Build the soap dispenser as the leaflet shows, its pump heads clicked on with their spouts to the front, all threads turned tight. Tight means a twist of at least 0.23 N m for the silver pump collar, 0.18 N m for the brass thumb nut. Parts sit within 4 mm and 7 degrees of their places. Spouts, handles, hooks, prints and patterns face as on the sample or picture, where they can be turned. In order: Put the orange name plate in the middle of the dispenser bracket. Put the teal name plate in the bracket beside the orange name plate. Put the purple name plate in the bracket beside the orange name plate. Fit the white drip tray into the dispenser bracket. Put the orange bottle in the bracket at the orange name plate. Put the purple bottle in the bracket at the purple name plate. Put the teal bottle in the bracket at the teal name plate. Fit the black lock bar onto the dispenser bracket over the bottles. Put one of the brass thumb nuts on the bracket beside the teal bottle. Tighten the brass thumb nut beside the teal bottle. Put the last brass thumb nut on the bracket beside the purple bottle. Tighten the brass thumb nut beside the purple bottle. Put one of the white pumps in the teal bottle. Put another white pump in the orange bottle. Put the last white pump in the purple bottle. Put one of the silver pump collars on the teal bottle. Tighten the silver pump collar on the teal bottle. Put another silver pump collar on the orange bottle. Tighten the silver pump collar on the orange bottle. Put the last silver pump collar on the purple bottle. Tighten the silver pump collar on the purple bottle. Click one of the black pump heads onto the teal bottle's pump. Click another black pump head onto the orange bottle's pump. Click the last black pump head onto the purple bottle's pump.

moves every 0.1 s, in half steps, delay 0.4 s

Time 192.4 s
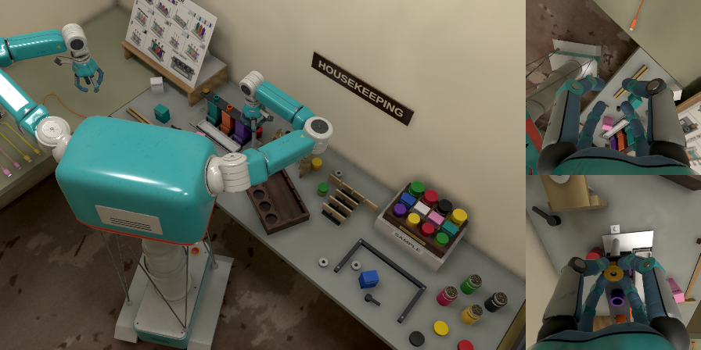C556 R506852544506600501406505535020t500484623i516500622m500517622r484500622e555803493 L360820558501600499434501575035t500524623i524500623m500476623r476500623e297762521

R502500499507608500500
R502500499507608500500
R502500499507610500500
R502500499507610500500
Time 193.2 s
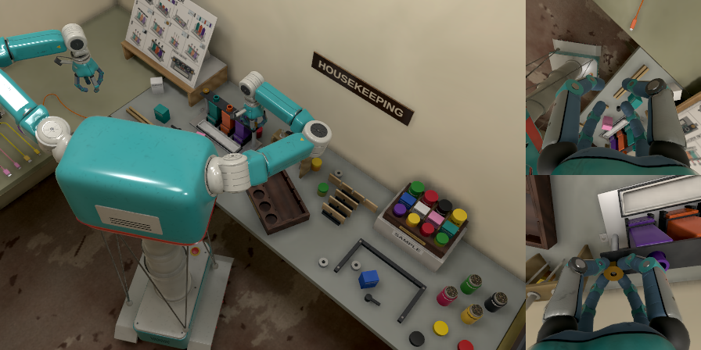C556 R506853544506600501544497590020t500484623i516500621m500517622r483500622e554808493 L360820558501600499434501575035t500524623i524500623m500476623r476500623e297762521

R502498499506610501500t500512494i483500491m499483492r518500491
R502498499507608500500t500504498i494500497m500494497r506500497
R500498497507602500500t500499500i501500500m500501500r499500500
R500498497504564499500t500498500i502500500m500502500r498500500
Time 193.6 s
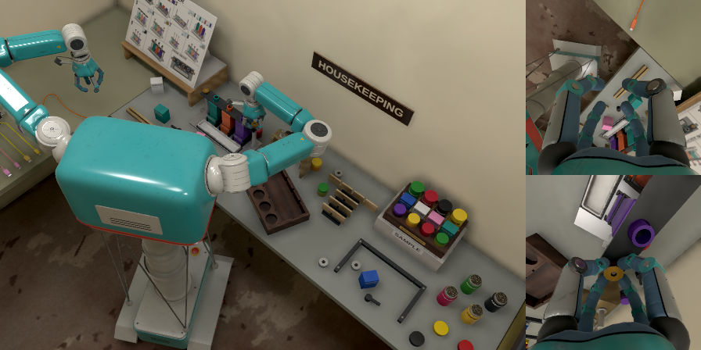C556 R506853544505600501592495538020t500484622i516500622m500517622r483500622e554807493 L360820558501600499434501575035t500524623i524500623m500476623r476500623e297762521

R502498499502518499500t500497500i502500500m500503500r497500500
R502498499497460500500t500496500i503500500m500504500r496500500
R500498500494414499500t500492500i507500500m500506500r493500500
R499498498494394499500t500492500i506500501
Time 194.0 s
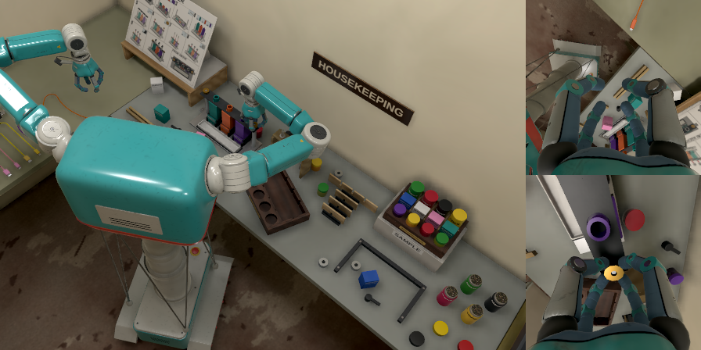C556 R506852544506600501596495471024t500482623i519500622m500519623r482500623e553810493 L360820558501600499434501575035t500524623i524500623m500476623r476500623e297762521

R499496498494390499500t500496500e504480499
R502496499493390498500
R502498499492392499500
R499498498492392499500
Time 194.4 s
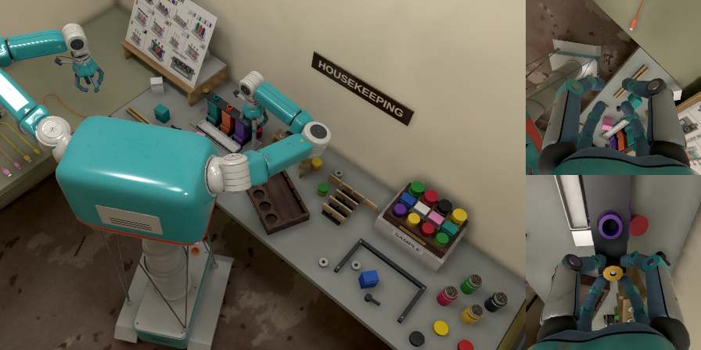C556 R506853544506600501594494532037t500474623i524500622m500525623r475500623e554808493 L360820558501600499434501575035t500524623i524500623m500476623r476500623e297762521

R499496498494392499500
R499496498494390499500
R500498497492390499500
R500498500492392499500
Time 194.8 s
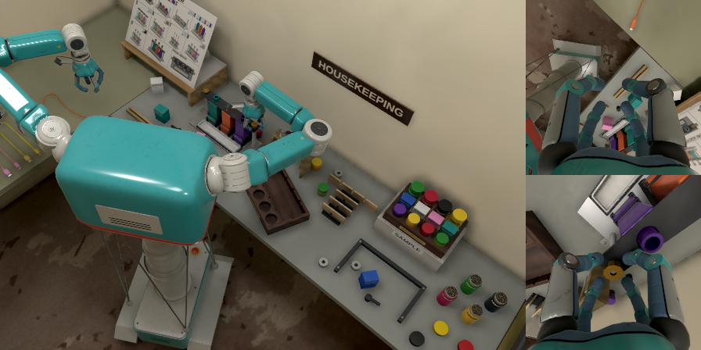C556 R506853544506600501549496587038t500474623i525500623m500526623r474500623e554805493 L360820558501600499434501575035t500524623i524500623m500476623r476500623e297762521

R500498500493392498500
R499498498494392499500
R500496497493390500500
R500496497492392499500
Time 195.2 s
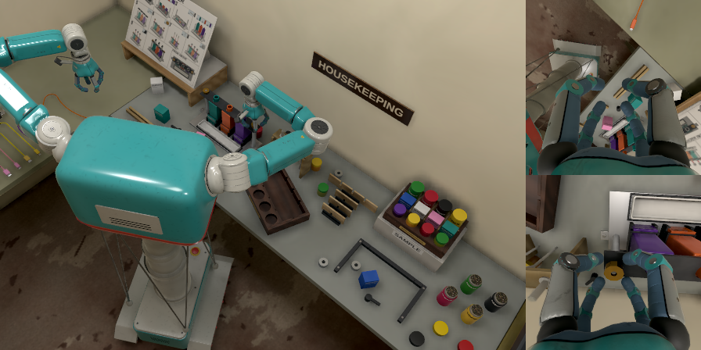C556 R506853544506600501469501595038t500474623i525500623m500526623r474500623e555803493 L360820558501600499434501575035t500524623i524500623m500476623r476500623e297762521

R499498498493392498500e501486502
R499498498494390499500
R499496498494392499500
R500496500493392498500
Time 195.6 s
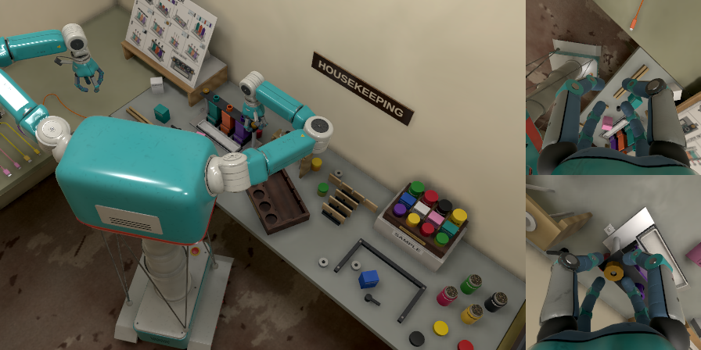C556 R506853544506600501405505531038t500474623i525500623m500526623r474500623e555801493 L360820558501600499434501575035t500524623i524500623m500476623r476500623e297762521

R500498500493390498500
R499498498492390499500
R500498497492392499500t500503500i496500500m500497500r504500500
R500498497493392500500t500510500m500491500r510500500
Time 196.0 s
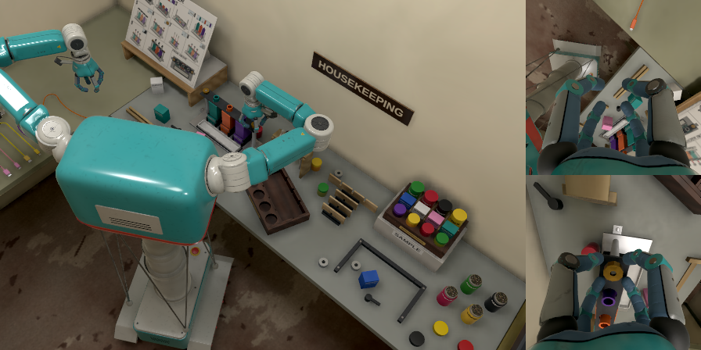C556 R507852544506600501408506460038t500474623i525500623m500526623r474500623e555799493 L360820558501600499434501575035t500524623i524500623m500476623r476500623e297762521

R499498498494390499500i495500500
R499496498494392499500t500504500i495500500m500496500r505500500
R502496499494400499500t500499500i495500500m500496500r503500500e502490499
R502498499496434498500t500499500i495500500m500501500r499500500
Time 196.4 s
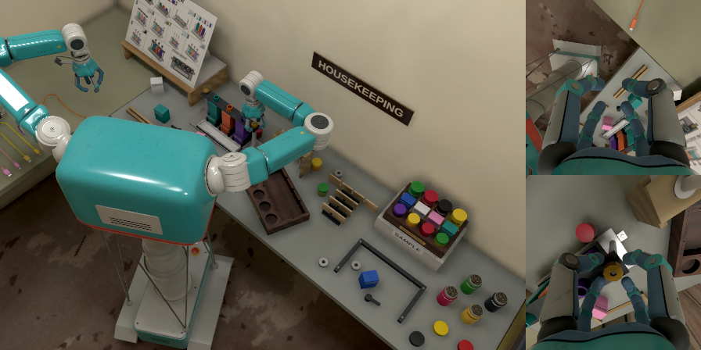C556 R506853544506600501468502405033t500477623i523500623m500523623r477500623e555798493 L360820558501600499434501575035t500524623i524500623m500476623r476500623e297762521

R500498497499476498500t500509496i490500495m500489495r512500494
R499498498500494500500t500514494i485500491m500483491r519500490
Rt500514493i483500490m500481490r521500489
Rt500515493i481500489m500480489r522500488
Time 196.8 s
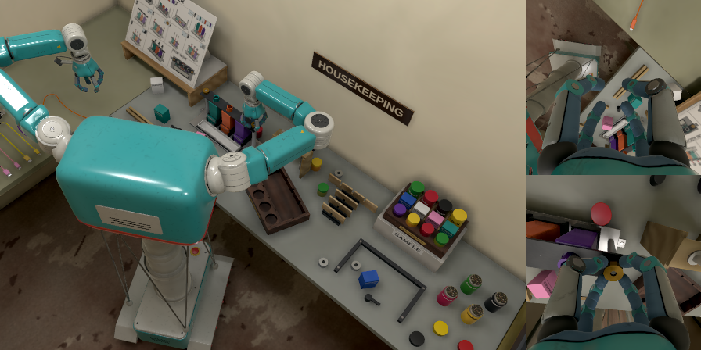C556 R506853544506600501535499406025t500481623i518500623m500519623r481500624e555797493 L360820558501600499434501575035t500524623i524500623m500476623r476500623e297762521

Rt500515492i480500489m500479488r522500487
R502496499500508500500i481500489m500480489r521500488
R502496499503546500500t500514493i482500490
R500496497506588501500m500481490r520500489
R500496497507604500500t500513493i483500491
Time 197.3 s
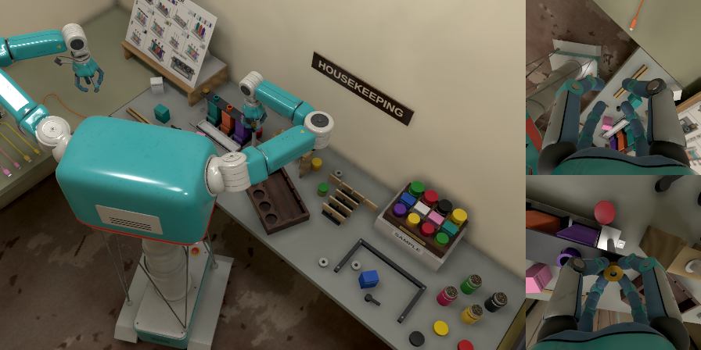C556 R506853544506600501538499407020t500484622i517500622m500517622r483500622e555797493 L360820558501600499434501575035t500524623i524500623m500476623r476500623e297762521

R502496499507608500500m500482490
R502496499508608501500i484500491r519500490
R502496499508610501500t500514493i483500491m500481490r521500489e500498500
R502496499507610502500t500516492i480500489m500478488r523500487
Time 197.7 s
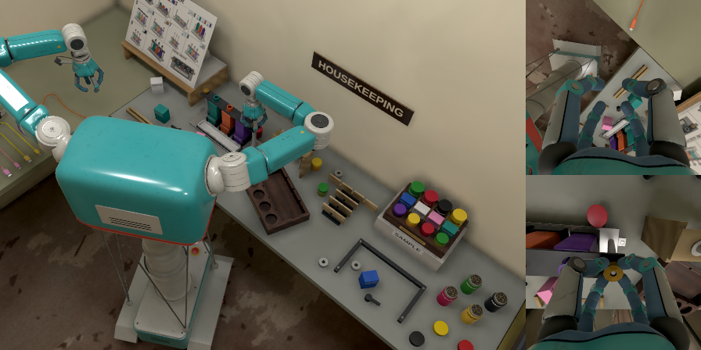C556 R506853544506600501483502401020t500483623i517500622m500516622r483500622e555798493 L360820558501600499434501575035t500524623i524500623m500476623r476500623e297762521

R502496499506608501500t500518490i478500487m500476486r525500485
R502496499507608500500t500518489i477500486m500476485r526500484
R500496497507610500500t500517490i479500487m500477486r525500485
R500496497508610501500i480500488m501478487r524500485
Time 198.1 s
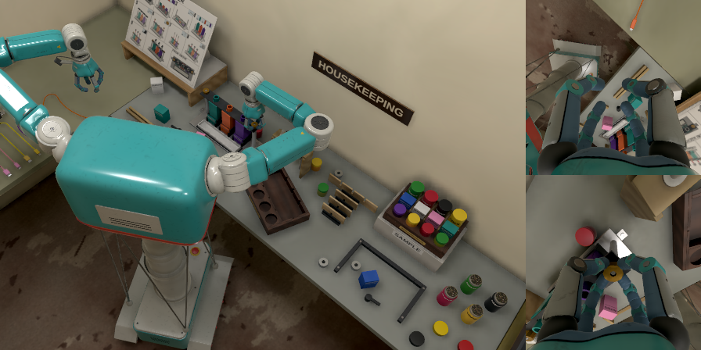C556 R506853544506600501416505446020t500484623i516500622m500516622r483500623e555798493 L360821558501600499434501575035t500524623i524500623m500476623r476500623e297762521

R502496499508608501500
R500496497507608500500
R500496497507608500500
R502496499507608500500t500516491i481501490r524501486
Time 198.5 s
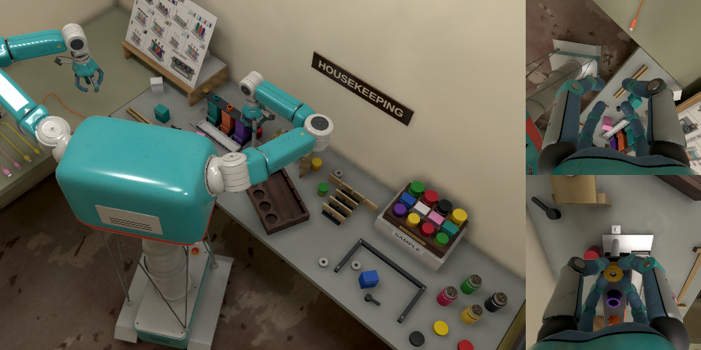C556 R506853544506600501404505526019t500484623i516500621m500517622r483500623e555800493 L360820558501600499434501575035t500524623i524500623m500476623r476500623e297762521

R500496497508608501500
R500496497508610501500
R500496497507610502500
R500496497506610501500
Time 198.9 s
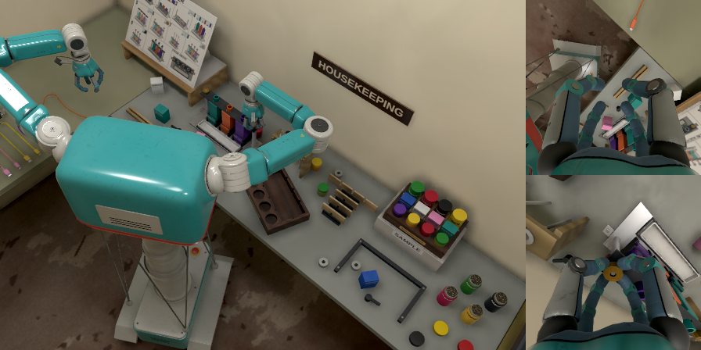C556 R506853544506600501444503583019t500484623i516500621m500517622r483500623e555803493 L360820558501600499434501575035t500524623i524500623m500476623r476500623e297762521

R500496497507608500500i481501490m501478488r523501486e498504501
R500496497507608500500i482501490m501479488r523501486
R500496497508608501500t500515491i482501490m501479488r523501486
R502496499508608501500i482501490m501479487r522501486
